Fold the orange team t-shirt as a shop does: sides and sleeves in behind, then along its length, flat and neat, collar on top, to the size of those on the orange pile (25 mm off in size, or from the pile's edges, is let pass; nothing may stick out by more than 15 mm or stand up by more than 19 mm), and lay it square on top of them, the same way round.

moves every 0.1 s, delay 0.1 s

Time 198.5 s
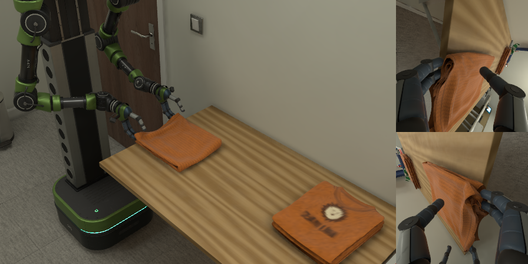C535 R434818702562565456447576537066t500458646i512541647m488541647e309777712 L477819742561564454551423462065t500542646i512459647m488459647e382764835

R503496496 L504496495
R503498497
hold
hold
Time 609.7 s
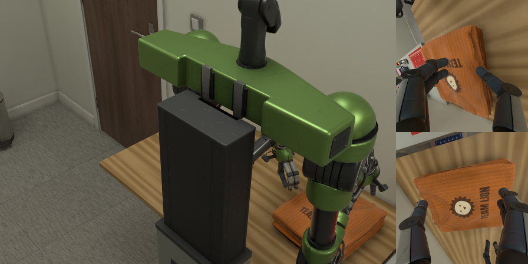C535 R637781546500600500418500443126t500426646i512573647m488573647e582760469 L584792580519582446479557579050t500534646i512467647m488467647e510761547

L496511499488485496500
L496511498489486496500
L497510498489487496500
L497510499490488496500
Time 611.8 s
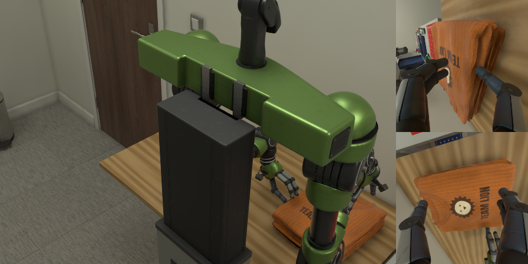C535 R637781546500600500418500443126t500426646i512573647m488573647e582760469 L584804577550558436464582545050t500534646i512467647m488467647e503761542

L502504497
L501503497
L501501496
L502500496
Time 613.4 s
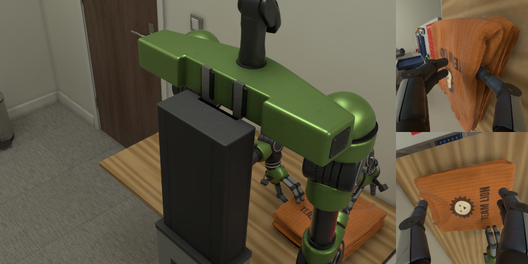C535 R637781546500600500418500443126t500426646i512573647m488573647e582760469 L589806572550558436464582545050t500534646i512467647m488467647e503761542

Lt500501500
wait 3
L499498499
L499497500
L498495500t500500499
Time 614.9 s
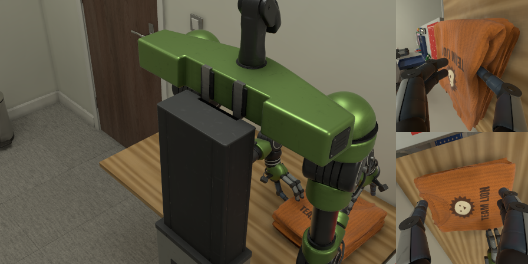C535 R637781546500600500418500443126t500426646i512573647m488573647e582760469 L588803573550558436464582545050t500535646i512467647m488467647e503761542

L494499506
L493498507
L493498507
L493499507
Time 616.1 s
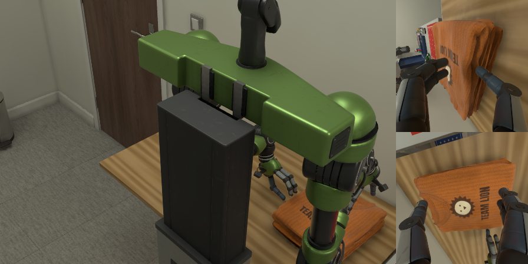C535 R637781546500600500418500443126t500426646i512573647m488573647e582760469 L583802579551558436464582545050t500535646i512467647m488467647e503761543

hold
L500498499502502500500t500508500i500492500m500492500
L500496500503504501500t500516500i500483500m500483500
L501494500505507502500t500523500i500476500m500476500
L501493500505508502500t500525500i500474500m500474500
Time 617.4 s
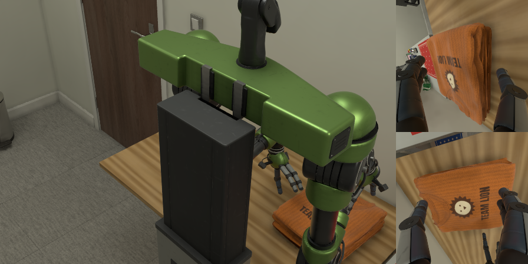C535 R637781546500600500418500443126t500426646i512573647m488573647e582760469 L584797580529572437475569567126t500574645i512427647m488427646e508761546

L503490498510515504500
L504489498510515504500
L504489499510516504500
L504489499511516504500
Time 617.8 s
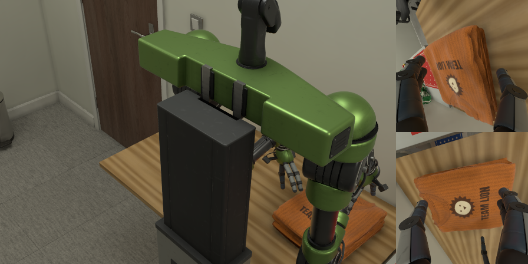C535 R637781546500600500418500443126t500426646i512573647m488573647e582760469 L585794580515580442484560578126t500574645i512427647m488427646e511760548

L504490499511516503500
L504490498511516502500
L503490497512516500500
L503490497512517498500
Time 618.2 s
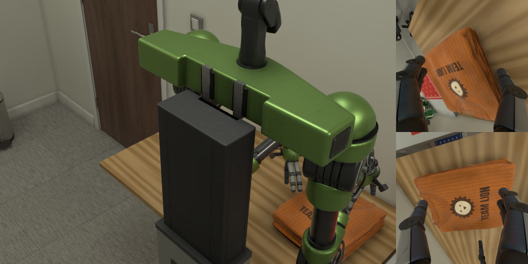C535 R637781546500600500418500443126t500426646i512573647m488573647e582760469 L586791580503587450497550587126t500574645i512427647m488427646e514760549

L503491498512517497500
L503491497512517497500
L504491497512517496500
L504491497512517496500
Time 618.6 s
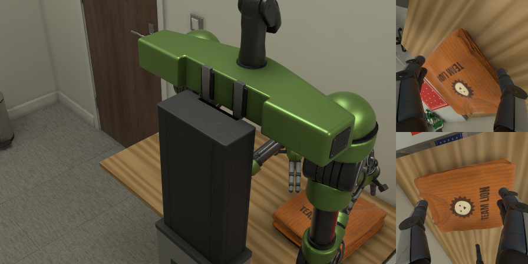C535 R637781546500600500418500443126t500426646i512573647m488573647e582760469 L587788579497593463515537591126t500574645i512427647m488427646e514760547

L504492497512516496500
L504493497511515496500
L504493497511515496500
L503493497510515496500
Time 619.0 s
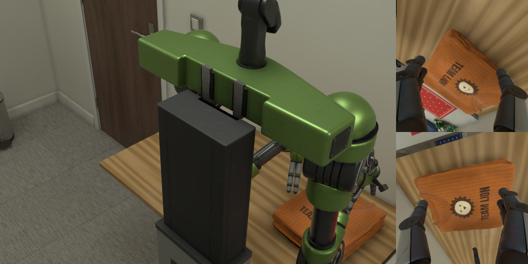C535 R637781546500600500418500443126t500426646i512573647m488573647e582760469 L588786579496597475533525591126t500574645i512427647m488427646e512760545

L503493497510514497500
L503494497509513497500
L503495497509512497500
L503495497508512497500
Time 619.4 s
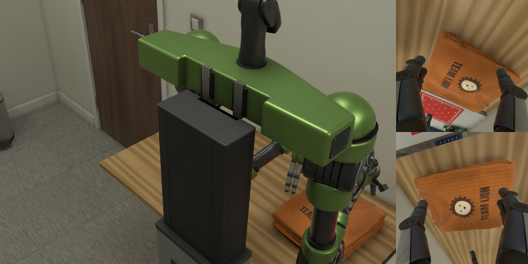C535 R637781546500600500418500443126t500426646i512573647m488573647e582760469 L590784578496599487548513587126t500574645i512427647m488427646e509761543

L503495497508511497500
L502496497507510497500
L502496498507509498500
L502497498506508498500
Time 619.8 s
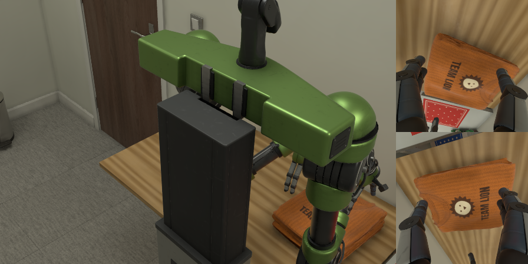C535 R637781546500600500418500443126t500426646i512573647m488573647e582760469 L591783578498600495558505582126t500574645i512427647m488427646e506761542

L501497498
L500499498502503499500
L499499499
hold
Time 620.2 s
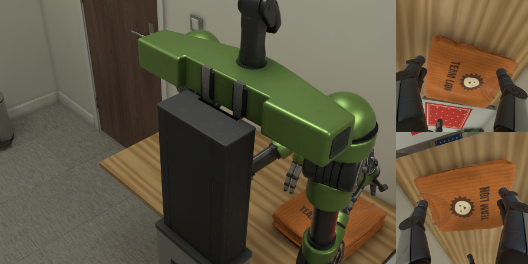C535 R637781546500600500418500443126t500426646i512573647m488573647e582760469 L592782578500600500563500578126t500574645i512427647m488427646e505761541

hold
R497499497 L497499497
R494498494 L494498494
R490497491 L491497491
R488496489 L488496489
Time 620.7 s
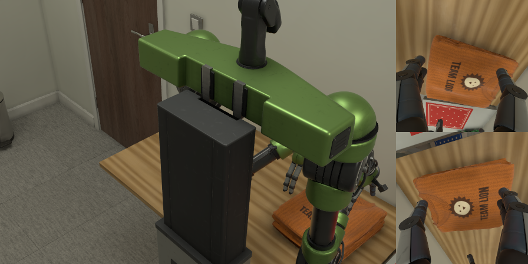C535 R636781546500600500418500443126t500426646i512573647m488573647e581761468 L591782577500600500564500577126t500574645i512427647m488427646e504761541

R486496488 L487496488
R485496487 L485496487
R485496488 L486496487
R486496488 L486496487
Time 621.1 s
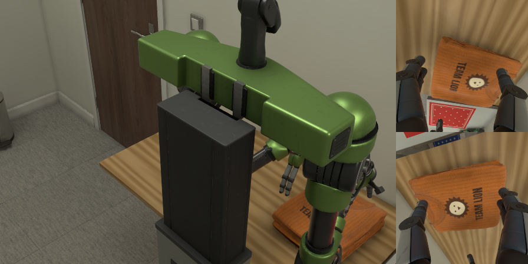C535 R632780542500600500418500443126t500426646i512573647m488573647e579761464 L586781573500600500564500577126t500574645i512427647m488427646e500761540

R488496489 L488497488
R490497490 L490497490
R493498493 L493498494
hold
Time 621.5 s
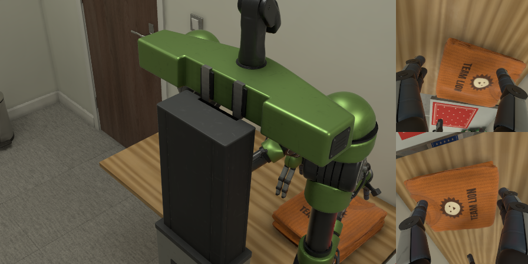C535 R628779539500600500418500443126t500426646i512573647m488573647e577761461 L583780570500600500564500577126t500574645i512427647m488427646e496761539

L498499498
L499499499
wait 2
L500501500500501500500t500491500i500508500m500509500
L501504501t500487500i500512500m500512500
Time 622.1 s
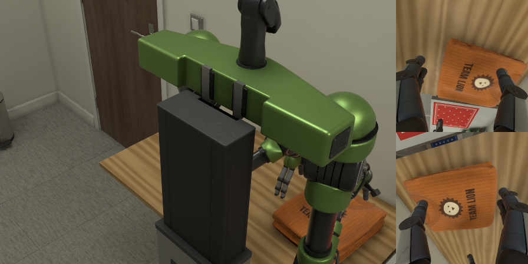C535 R627779538500600500418500443126t500426646i512573647m488573647e576761460 L582780569500600500564500577126t500574645i512427647m488428647e495761539

L502506502500502500500t500488500i500511500m500512500
L503507502500502500500t500489500i500510500m500511500
L503508503500503500500t500488500i500511500m500512500
L503509503t500489500i500511500m500512500
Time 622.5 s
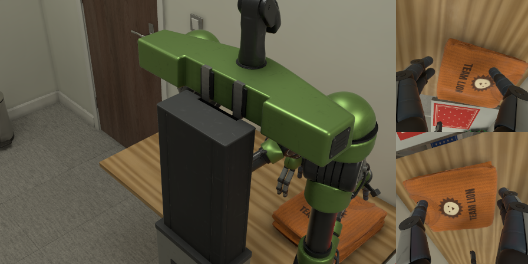C535 R627779538500600500418500443126t500426646i512573647m488573647e576761460 L583782570500600500565500576098t500558646i512442647m488444647e495761539

L503511504500503500500t500489500i500510500m500511500
L503512503500503500500t500489500i500511500m500512500
L504513504500503500500t500489500i500511500m500512500
L504513503500504499500t500488500i500511500m500512500
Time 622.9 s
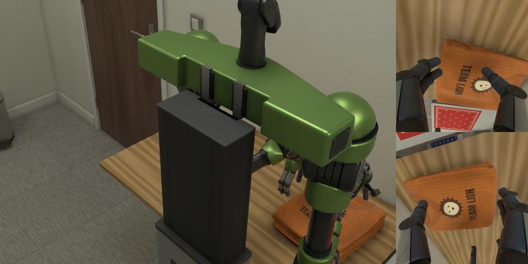C535 R627779538500600500418500443126t500426646i512573647m488573647e576761460 L584785571500600500568500574070t500543646i512456647m488458647e495761538

L504514504500504499500t500488500i500512500m500512500
L504514503500504500500t500488500i500512500m500511500
L504515503500504500500t500495500i500507500m500505500
L503515503501504500500t500496500i500506500m500504500
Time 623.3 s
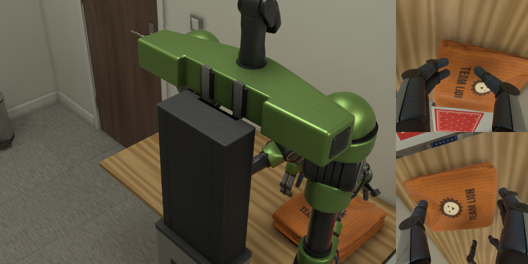C535 R627779538500600500418500443126t500426646i512573647m488573647e576761460 L586790572500600500571501571042t500529646i512469647m488472647e494761538

L503516503t500497499i500503499m500502499
L502516503500503500500t500492498i500505499m500506499
L502515503t500499500i500502500m500501500
L502515502500502499500i500501500
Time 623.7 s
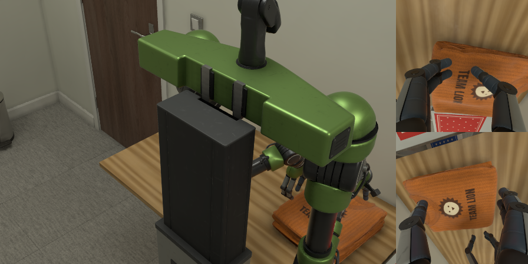C535 R627779538500600500418500443126t500426646i512573647m488573647e576761460 L587795573499600500573500568034t500525645i512474647m488475646e494761538

L502514502500502499500
L502514502
L502512502500502500500
L501512501
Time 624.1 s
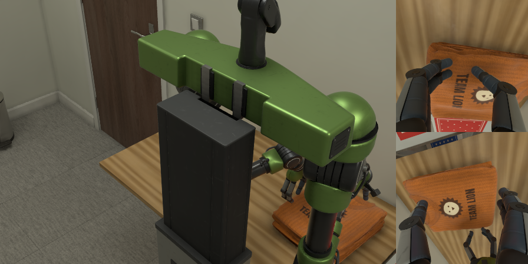C535 R627779538500600500418500443126t500426646i512573647m488573647e576761460 L588800574500600500575500567034t500526646i512475647m488475647e494761538

L501510501500502500500
L501509500
L500506500
hold
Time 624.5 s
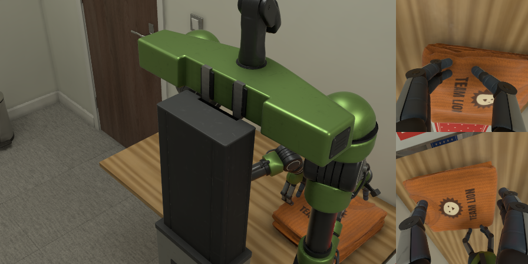C535 R627779538500600500418500443126t500426646i512573647m488573647e576761460 L589803575500600500576500565034t500526646i512475647m488475647e494761538

hold
hold
L499501499
L499503499
L499506499
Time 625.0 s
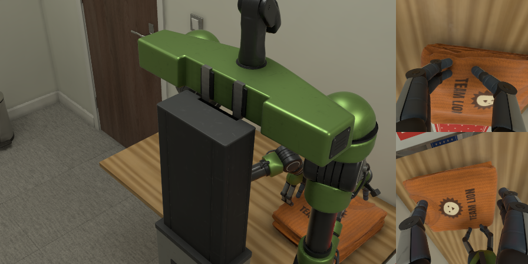C535 R627779538500600500418500443126t500426646i512573647m488573647e576761460 L589804575500600500576500565034t500526646i512475647m488475647e494761538

L499508500
L499509500
L500509500
L500509499
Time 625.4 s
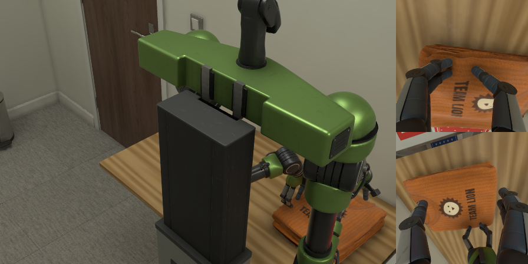C535 R627779538500600500418500443126t500426646i512573647m488573647e576761460 L589807575500600500576500565034t500526646i512475647m488475647e494761538

L500509499
L499508499
L499506499
L499504499
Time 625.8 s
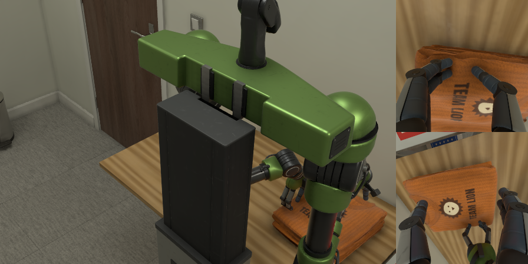C535 R627779538500600500418500443126t500426646i512573647m488573647e576761460 L589810575500600500576500565034t500526646i512475647m488475647e493761538

Lt500501500
hold
Lm500499500
hold
Li500499500
hold
L499498500i500499501
L499494500t500501500
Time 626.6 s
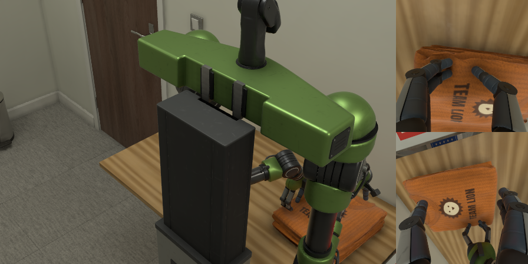C535 R627779538500600500418500443126t500426646i512573647m488573647e576761460 L589810575500600500576500565034t500526645i512475646m488475646e493761538

L499490499i500499501
L500487499
L500485499
L499484499
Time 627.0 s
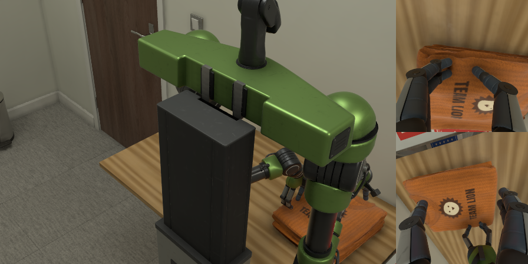C535 R627779538500600500418500443126t500426646i512573647m488573647e576761460 L589808575500600500576500565036t500527645i512474647m488475646e493761538

L499485499i500500499
L499487500t500499500
hold
L500495500
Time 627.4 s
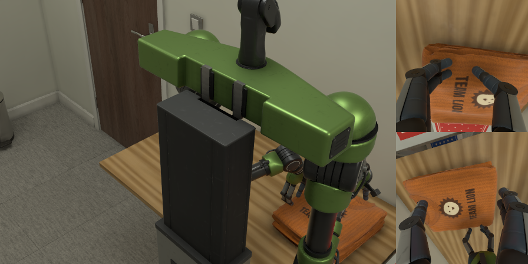C535 R627779538500600500418500443126t500426646i512573647m488573647e576761460 L589803575500600500576500565036t500527645i512474646m488474646e494761538

hold
hold
hold
L500497500t500505500i500496500m500496500
L500495500501499500500t500513500i500487500m500487500
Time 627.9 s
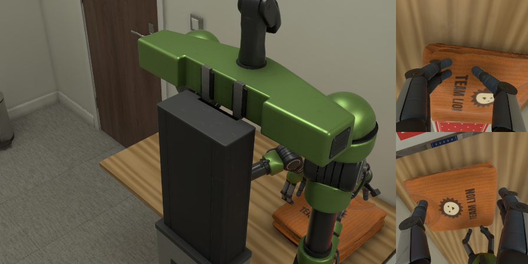C535 R627779538500600500418500443126t500426646i512573647m488573647e576761460 L589802575500600500576500565035t500526645i512474646m488474646e494761538

L500492500501498500500t500521500i500480500m500480500
L500490500500498500500t500525500i500475500m500475500
L501488501500497500500t500526500i500474500m500473500
L501487501500497500500t500525500i500473500m500473500
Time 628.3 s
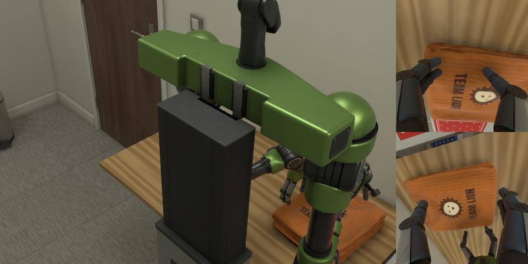C535 R627779538500600500418500443126t500426646i512573647m488573647e576761460 L589800575500600500575500566075t500547646i512455647m488455647e495761538

L502486501500497500500t500518500i500484500m500484500
L501486501500496500500t500511499i500489499m500490499
L501485501500496500500
L501484501500496500500
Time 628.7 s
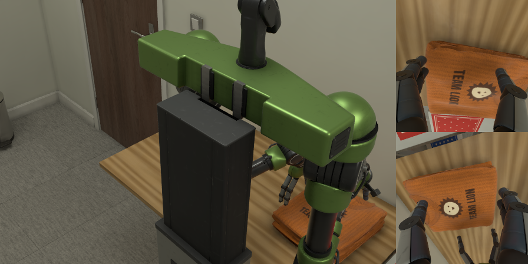C535 R627779538500600500418500443126t500426646i512573647m488573647e576761460 L590796576500600500573500569126t500573646i512429647m488430647e497761539

L502483501500496500500
L502484502500496500500m500499500
L502484502500496500500
L501485502500496500500
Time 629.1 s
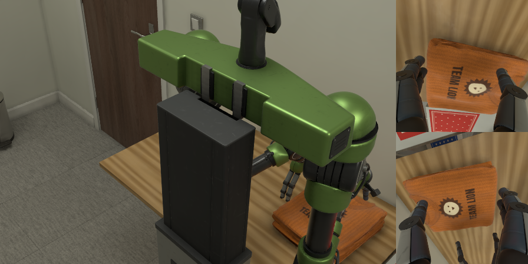C535 R627779538500600500418500443126t500426646i512573647m488573647e576761460 L590791576500600500569500572126t500574645i512426646m488427647e499761539

L501485501
L501486501500497500500
L501487501500497500500
L501488501500497500500
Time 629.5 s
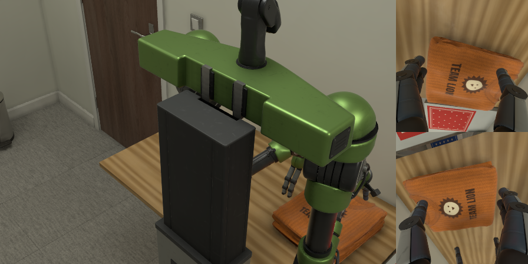C535 R627779538500600500418500443126t500426646i512573647m488573647e576761460 L591786577500600500566500575126t500574645i512426646m488427647e502761540

L501489500500497500500
L501491500
L500493500
hold
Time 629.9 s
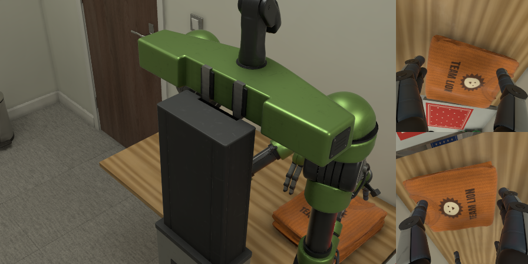C535 R627779538500600500418500443126t500426646i512573647m488573647e576761460 L591783577500600500564500577126t500574645i512426646m488427647e504761541

hold
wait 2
R496498497 L497499497
R493498494 L494498494
R490497491 L490498491
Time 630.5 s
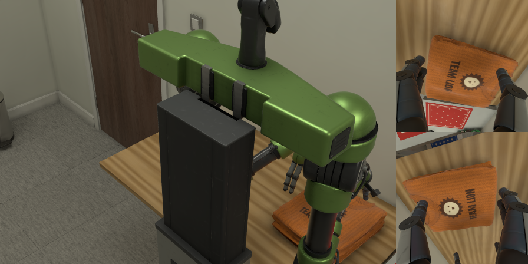C535 R627778538500600500418500443126t500426646i512573647m488573647e576761460 L591782577500600500564500577126t500574645i512426646m488427647e505761541

R488497489 L488497489
R487496488 L487496487
R486495487 L486496487
R486496486 L486496487
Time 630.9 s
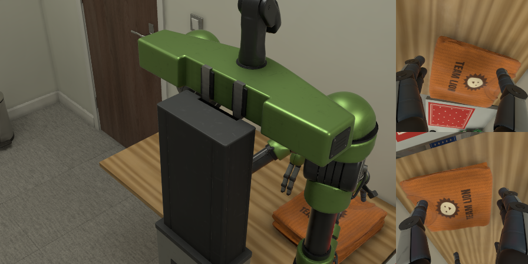C535 R624778536500600500418500443126t500426646i512573647m488573647e575761457 L589781575500600500564500577126t500574645i512426646m488427647e501761540

R486496487 L486496488
R488497489 L487496489
R490497490 L490497490
R493498493 L493498493
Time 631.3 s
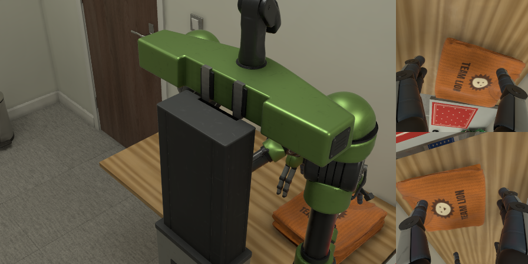C535 R620776531500600500418500443126t500426646i512573647m488573647e573761452 L584780571500600500564500577126t500574645i512426646m488427647e497761539

L496499496
hold
hold
hold
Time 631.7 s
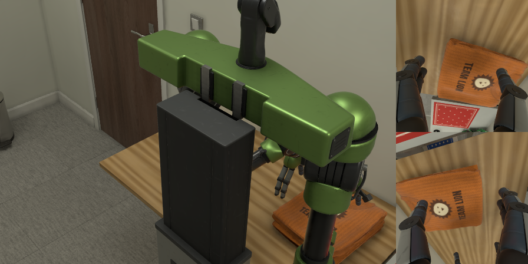C535 R618776530500600500418500443126t500426646i512573647m488573647e572761450 L582780569500600500564500577126t500574645i512426646m488427647e495761539

B497500500
B488500500
B475500499
B462500499
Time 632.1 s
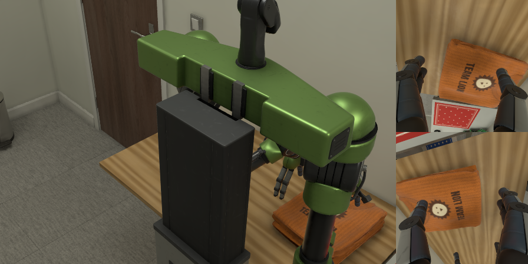C535 R616777528499600500418499443126t500426646i512573647m488573647e570761449 L581780568499600500564501577126t500574645i512426646m488427647e493761537

B452500499
B445500499
B440500498
B438500498
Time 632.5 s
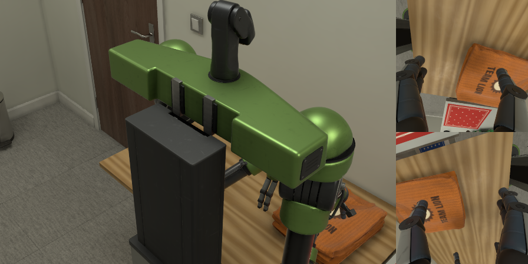C535 R599776512500600500417500444126t500426646i512573647m488573647e555761435 L563779551500600500564500577126t500574645i512426646m488427647e478761524

B439500499
B444500499
B451500498
B460500499
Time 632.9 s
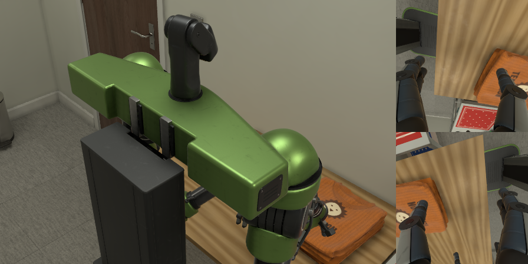C535 R580776494500600500417500444126t500426646i512573647m488573647e536761417 L545779534500600500565500576126t500574645i512426646m488427647e460761506

B471500500
B484500500
R503501503
hold
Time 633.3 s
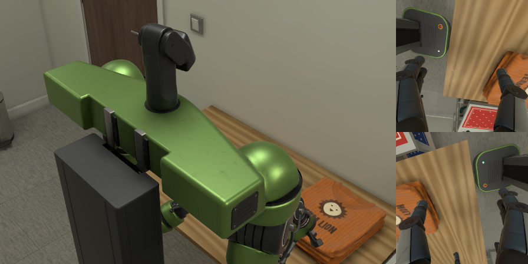C535 R572776486500600500417500444126t500426646i512573647m488573647e526761408 L536779526500600500565500576126t500574645i512426646m488427647e450761497

hold
hold
hold
hold
